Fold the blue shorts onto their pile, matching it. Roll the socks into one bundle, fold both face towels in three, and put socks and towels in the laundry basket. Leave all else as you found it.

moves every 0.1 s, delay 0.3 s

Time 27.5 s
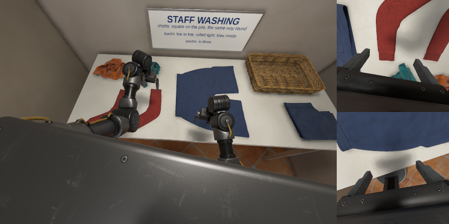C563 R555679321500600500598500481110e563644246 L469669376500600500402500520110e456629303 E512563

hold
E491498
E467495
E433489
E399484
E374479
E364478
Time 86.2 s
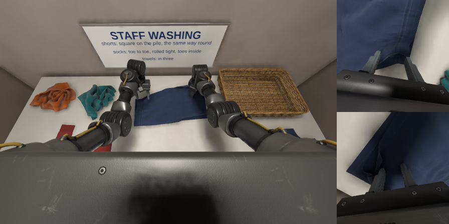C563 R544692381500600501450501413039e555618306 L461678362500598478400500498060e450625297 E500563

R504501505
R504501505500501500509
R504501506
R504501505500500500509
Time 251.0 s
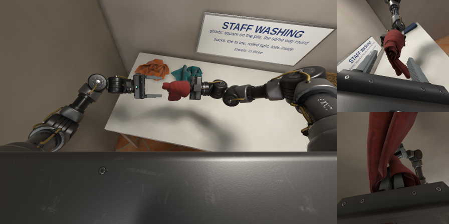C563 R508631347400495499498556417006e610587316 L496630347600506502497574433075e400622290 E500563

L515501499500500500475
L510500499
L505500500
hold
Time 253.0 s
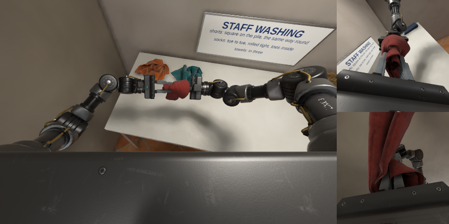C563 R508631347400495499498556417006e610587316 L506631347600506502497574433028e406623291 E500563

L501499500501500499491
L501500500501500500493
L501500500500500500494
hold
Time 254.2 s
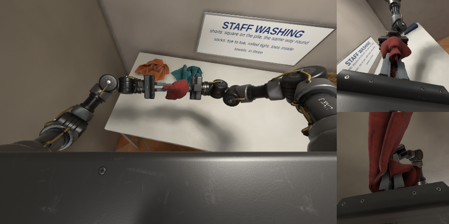C563 R508631347400495500498557418007e610587316 L506631348600505502497573432011e406623291 E500563

hold
hold
L502499499
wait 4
R497500499499499500506
hold
hold
R499499500
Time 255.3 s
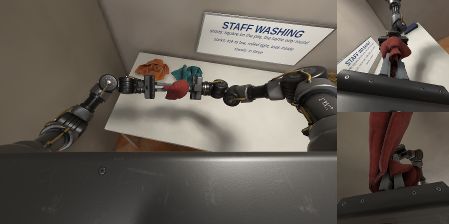C563 R508631347400495499498557418007e610587316 L506631348600506502497573432011e406623291 E500563

hold
hold
R502500500
R506500500
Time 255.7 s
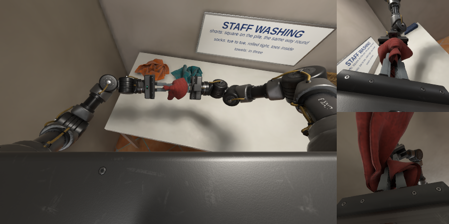C563 R508631347400495499498556417013e610587316 L506631348600505502497574433011e406623291 E500563

R512500500
R517501500
R521501500
R522501499
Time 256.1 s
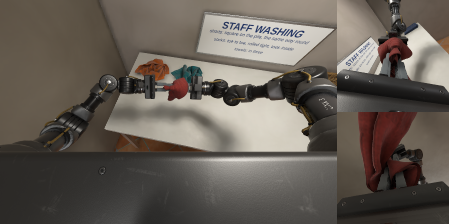C563 R509631347400495499498556417013e612587315 L506630347600505502497574433011e406623291 E500563

R524500500
R525501500
R526501501
R526501500 L500500500
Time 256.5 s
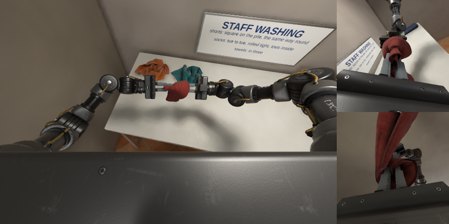C563 R517631347400495499498556417013e616586312 L506630347600505502497574433011e406623291 E500563

R525501500
R523501500
R521501500
R517500500
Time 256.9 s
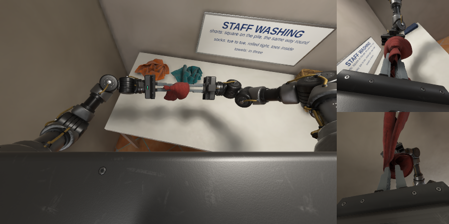C563 R527632348400495499498556417013e622586309 L506631347600505502497574433011e406623291 E500563

R511500500
hold
hold
hold
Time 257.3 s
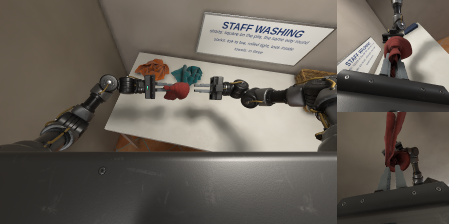C563 R535632348400495499498556417013e625586306 L506631348600505502497574433011e406623292 E500563

hold
hold
hold
hold
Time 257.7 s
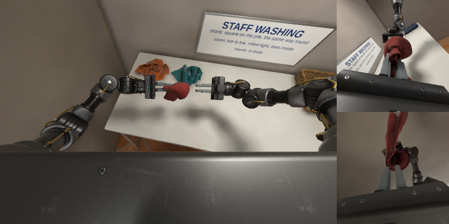C563 R535632348400495499498556417013e625586306 L506631348600505502497574433011e406623291 E500563

hold
hold
hold
hold
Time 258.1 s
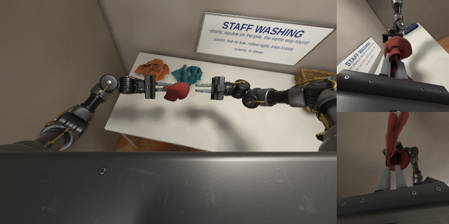C563 R535632348400495499498556417013e625586306 L506631348600505502497574433011e406623292 E500563

hold
hold
hold
L500500500510501500500
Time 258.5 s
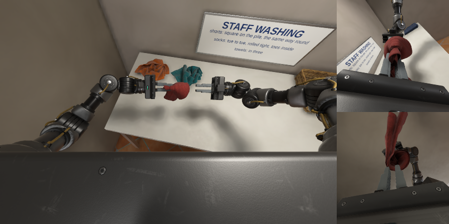C563 R535632348400495499498556417013e625586306 L506631348600505502497574433011e406623292 E500563

L500500499521501500500
L500500499528502501500
L500500499529502501500
L500499500531502501500
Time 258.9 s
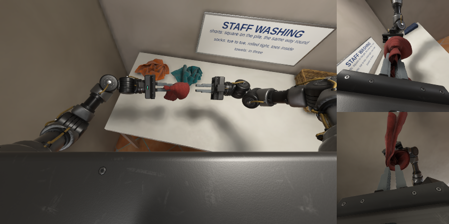C563 R535632348400495499498556417013e625586306 L507631348600505501497579439011e406623292 E500563

L500500500533502501500
L500500500534502501500
L500500500535502501500
L499500500536503501500
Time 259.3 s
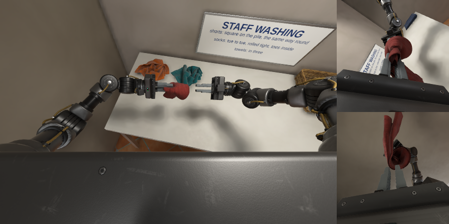C563 R535632348400495499498556417013e625586306 L507631347600506501494596474011e403621293 E500563

L499500500538503501500e491490505
L500500500539503501500
L500500499540503501500
L500500499541503501500
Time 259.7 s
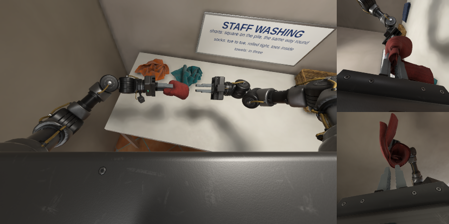C563 R535632348400495499498556417013e625586306 L506631347600508501492598521011e401618294 E500563

L500500499541504501500
L500499500542504501500
L499500500542504502500
L500500500542504502500
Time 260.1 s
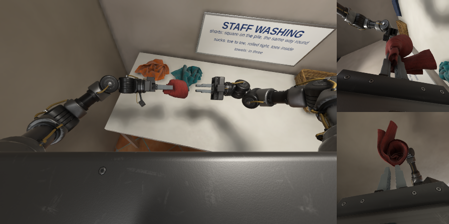C563 R535632348400495499498556417013e625586306 L507631347600509502493573568010e398615296 E500563

L500500500542504501500
L500500500542505501500
L500500500541505501500e494489507
L500499500541504501500
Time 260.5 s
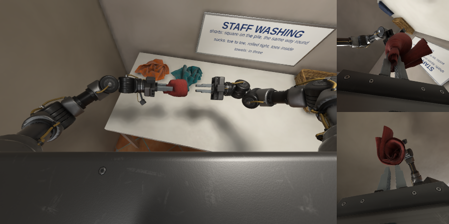C563 R535632348400495499498556417013e625586306 L507631347599511501496526596010e396612298 E500563

L500500500541504501500
L500500500540505501500
L499500500539505501500
L499500500537505501500
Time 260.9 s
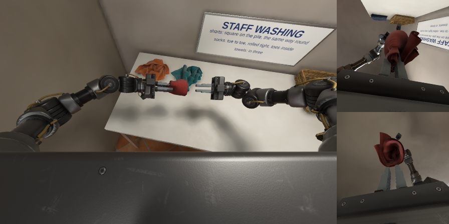C563 R535632348400495499498556417013e625586306 L507631347599511501502472596010e394608300 E500563

L500500499536504501500
L500499500535504501500
L500500500534504501500
L500500500532505501500
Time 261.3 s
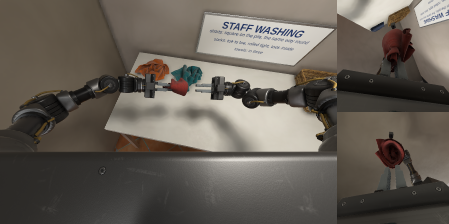C563 R535632348400495499498556417013e625586306 L506631347599513501508429570010e392605302 E500563

L500500499531505501500
L500500500529504501500e498490506
L500500500526503501500
L500500500517502501500
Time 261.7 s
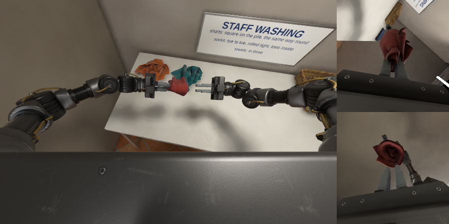C563 R535632348400495499498556417013e625586306 L507631347599514501513406532010e392602304 E500563

hold
hold
hold
hold
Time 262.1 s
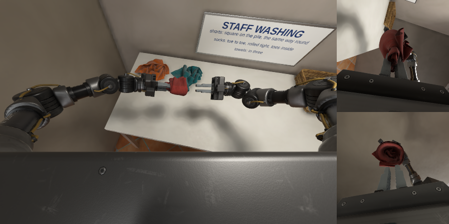C563 R535632348400495499498556417013e625586306 L507631347599515501515401503010e391600305 E500563

hold
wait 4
R501501499500500500512 L500499500489499499500
R502501499500500499524 L500499500477497499500
L500499500469496499500
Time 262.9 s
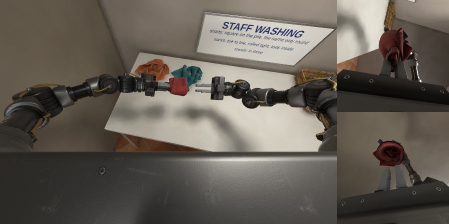C563 R535632348400495499498556417013e625586306 L507631347599515501515401503010e391600305 E500563

R501500500500500500536 L500500500467495499500
R500500500 L500500500464495499500
R499500500500500500520 L500500500462495499500
L500499499460495499500
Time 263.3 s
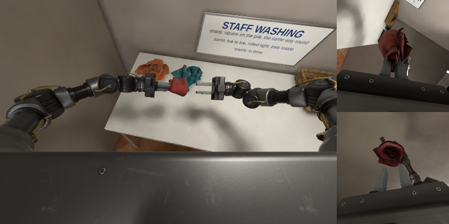C563 R536632348400496499499556417041e625586306 L506631347599514501512408538010e392602304 E500563

R500500500500500500512 L500499499458495499500
L500499499457495499500
R500500499500500500512 L500500500456494499500
L500500500455494499500e503509495
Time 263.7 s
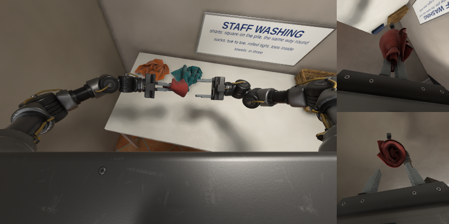C563 R535632348400496499499556417073e625586306 L506631347599513501507440580010e393606301 E500563

R500500500500500500512 L500500500453495499495
L500500500453495498500
R500499500500500500512 L500500500453495498500
L500500500452495499500
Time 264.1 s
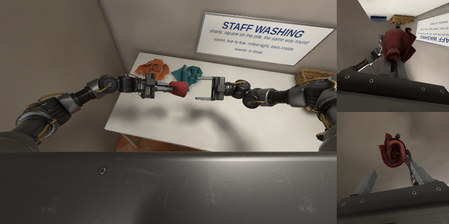C563 R535632348400496499499556417097e625586306 L506631347599511501500496600009e394610300 E500563

L500499500452495499500
L500499499452496499500
L500500499453496498500
L500500500453496498500
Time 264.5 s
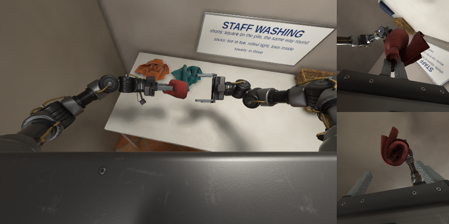C563 R535632348400496499499556417109e625585306 L506631348600510501494556583009e397614297 E500563

L500500500453496499500e507507495
R499500500 L500499500456497499500
L500499500457497499500
L500500500458497499500
